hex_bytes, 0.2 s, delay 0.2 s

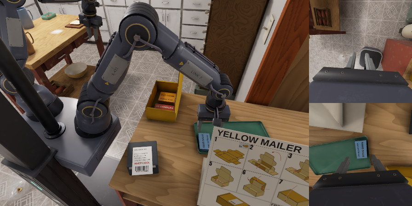R 194 600 452, 0 100 0, -100 0 10, 67. L -371 423 990, -18 98 11, 93 21 -30, 28. Base. Camera 710, -4 70 71, 100 5 0

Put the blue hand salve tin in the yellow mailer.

8047FA961800800800642800800800800800800BFB800800800
